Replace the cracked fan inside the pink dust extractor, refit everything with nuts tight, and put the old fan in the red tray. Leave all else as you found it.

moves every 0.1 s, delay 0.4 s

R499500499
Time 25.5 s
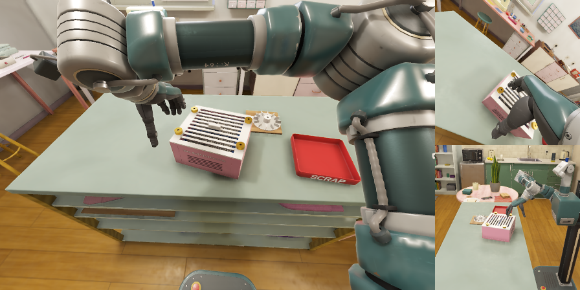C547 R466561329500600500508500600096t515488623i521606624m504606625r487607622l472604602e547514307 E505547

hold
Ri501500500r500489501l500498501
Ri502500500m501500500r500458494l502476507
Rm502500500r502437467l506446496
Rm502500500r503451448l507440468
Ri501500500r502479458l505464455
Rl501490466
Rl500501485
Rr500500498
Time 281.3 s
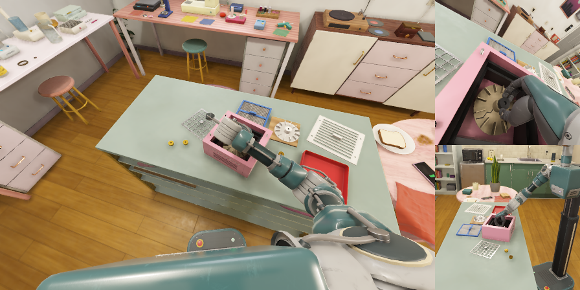C558 R523648350500600500569500572022t515528624i524565625m506564625r490540564l479539557e572616285 E495558

R494499498500443500500t496507498i499492498l500500498e544462494
R493499498500444500500m501500500r500501497l500501498e535462498
R495499497500449501500m500497499l500501498e527462504
R496499496500454501500e518467508
R500499499501458501500i499499500m500493498r500501499l500501499
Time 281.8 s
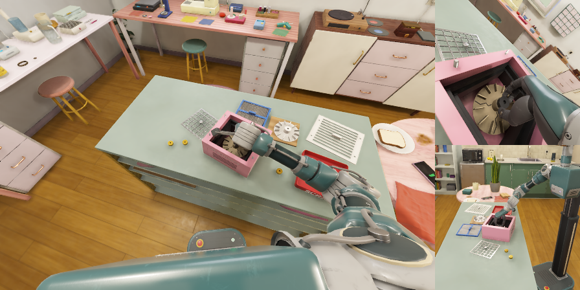C558 R523648351501600500506500600021t518528624i524567626m505562624r490540560l479540554e590605281 E495558

R500499500501460500500
R500499500500460500500
R500499501500458500500t496506499i500499500r500501499
R500499501500455500500
R500499501501451500500t491504499
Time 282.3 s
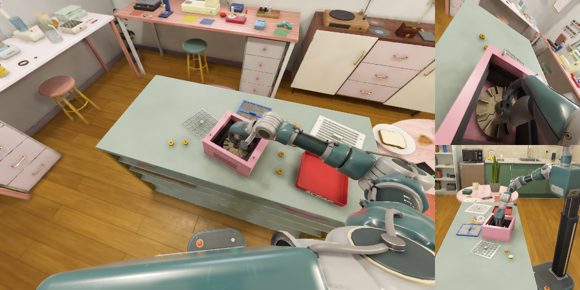C558 R521648350500600500420500560019t517529624i523561624m506566626r490541557l478541551e603586285 E495558

R500499502501447500500t494506498i500498499m500494498r499501499
R499499503501444499500
R498499502500443499500i500498500
R497498501500443499500t490504499e457490535
R497497501500443499500t490503500
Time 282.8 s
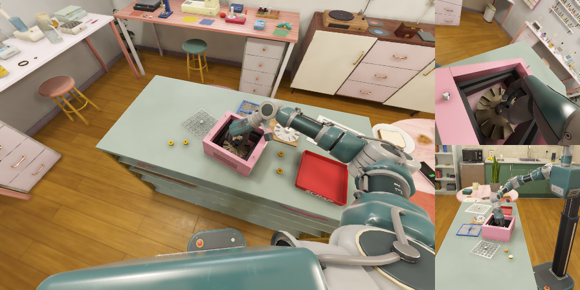C558 R521648349500600500400500492015t523532623i523560625m506563625r490542556l478542551e596586294 E495558

R497497502501442499500m500496499
R496498502501442499500i500499500m500496499e463490522
R495498502501447499500t487495502e471480521
R494498501500467499500t487494503i500498500m500497499e482484514
R493497501500487500500m500496499
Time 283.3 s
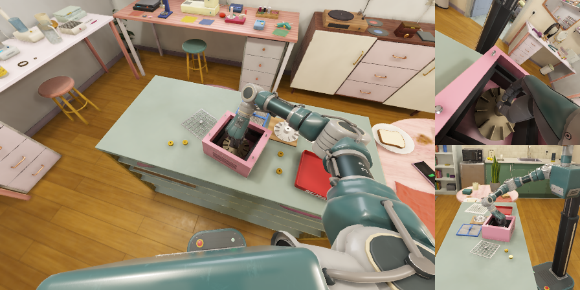C558 R522648349499600500464500407002t528542620i523558624m506560624r489543556l478542551e572584312 E495558

R493497500
R493496500501498500500t486492504i500498499
R492495500
Rt486493504i500498500m500495499e496494503
hold
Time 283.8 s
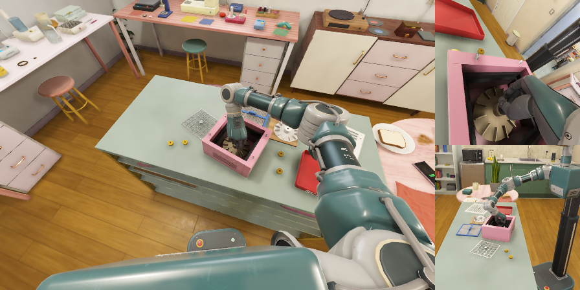C558 R523647350500600499522499403000t530548618i523557625m506559625r489543556l478542551e565578317 E495558

R492497500t486495503i500497499e496493504
Ri499496499m500493497
Rt486496502
hold
hold
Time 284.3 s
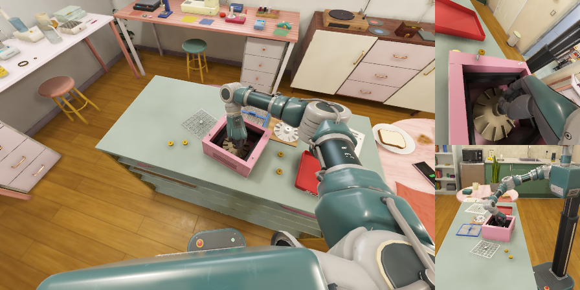C558 R523647349500600500524500403000t530547619i523557625m506559626r489543556l478542551e565577318 E495558

Rt488495502i500497499m499494497
Rt487489504i500503500m499499499r500499502l500500501
Rt487480504i501512500m500509499r500499504l501498505
Rt486474505i501517500m500514499r500498509l500499505
Rt485474504i500514500m500513499r500499505l500499504
Rt483475503m500507500
Rt479476502r500500502l501500502
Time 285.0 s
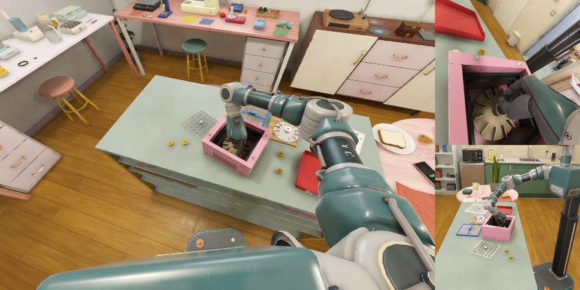C558 R523647349500600500524500403000t530546620i523558625m506560626r490542557l478541552e565575318 E495558

Rt489489500
Rt500502500l501500502
Rt504507500r500499501
Rt505507500
Rl500499501
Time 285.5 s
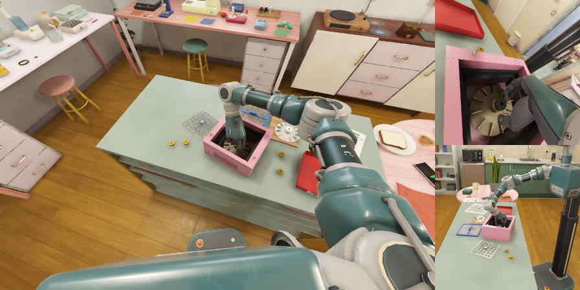C558 R522646349500600500524500403047t510512624i523574625m507574625r490541565l478540558e566575318 E495558

hold
hold
R500496499
R499493499500501500500
R499493499500506500500
R499496499500512500500
